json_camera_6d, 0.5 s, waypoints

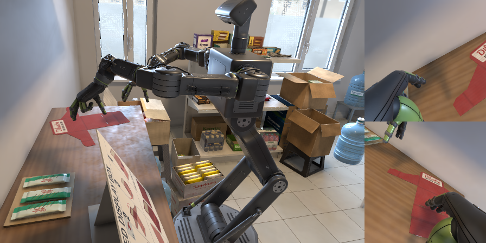R -235 -111 1332, -11 96 27, -93 -1 -36, 96, tips 15 -12 123, 21 106 124, 4 106 125, -13 107 122, -28 104 102. L -376 -29 1058, -2 90 43, 89 -17 41, 96, tips 15 12 123, 24 -105 124, 6 -106 126, -10 -40 66, -21 -39 60. Base. Camera 597, 7 -91 -42
{"right": {"position": [-0.235, -0.111, 1.332], "rotation": [0.343, 0.288, -0.894, -0.933, -0.005, -0.359], "gripper": 0.096, "thumb": [0.015, -0.012, 0.123], "index": [0.021, 0.106, 0.124], "middle": [0.004, 0.106, 0.125], "ring": [-0.013, 0.107, 0.122], "little": [-0.028, 0.104, 0.102]}, "left": {"position": [-0.376, -0.029, 1.058], "rotation": [-0.448, -0.397, 0.801, 0.894, -0.174, 0.413], "gripper": 0.096, "thumb": [0.015, 0.012, 0.123], "index": [0.024, -0.105, 0.124], "middle": [0.006, -0.106, 0.126], "ring": [-0.010, -0.040, 0.066], "little": [-0.021, -0.039, 0.060]}, "base": [0.000, 0.000, 0.000]}

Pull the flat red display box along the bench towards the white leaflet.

{"right": {"position": [-0.235, -0.111, 1.333], "rotation": [0.343, 0.288, -0.894, -0.933, -0.005, -0.360], "gripper": 0.096, "thumb": [0.015, -0.012, 0.123], "index": [0.021, 0.106, 0.124], "middle": [0.004, 0.106, 0.125], "ring": [-0.013, 0.107, 0.122], "little": [-0.028, 0.104, 0.102]}, "left": {"position": [-0.420, -0.027, 1.136], "rotation": [-0.473, -0.394, 0.788, 0.879, -0.151, 0.452], "gripper": 0.096, "thumb": [0.015, 0.012, 0.123], "index": [0.024, -0.105, 0.125], "middle": [0.006, -0.107, 0.126], "ring": [-0.010, -0.041, 0.066], "little": [-0.021, -0.039, 0.059]}, "base": [0.000, 0.000, 0.000]}
